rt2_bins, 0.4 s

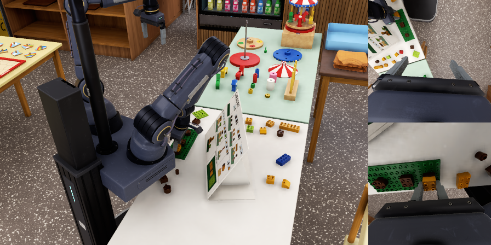R 270 -91 46, -8 21 -97, -92 -39 0, 31. L 415 162 456, 0 0 -100, 0 100 0, 110. Base. Camera -621 -1061 1118, 57 58 -58, 69 -72 -5

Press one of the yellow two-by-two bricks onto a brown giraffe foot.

0 128 128 129 128 128 128 160 128 128 128 128 128 128 0 128 128 128
